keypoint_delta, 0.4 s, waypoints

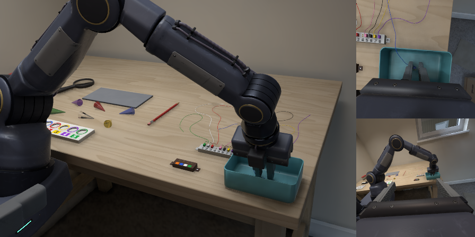R -192 181 259, 42 16 89, 89 10 -44, 110. L 157 461 623, 16 94 30, 88 0 -47, 15. Camera 1282, -3 45 89, 100 7 0

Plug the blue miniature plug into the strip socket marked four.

R500500500 L500501501494500502507501496
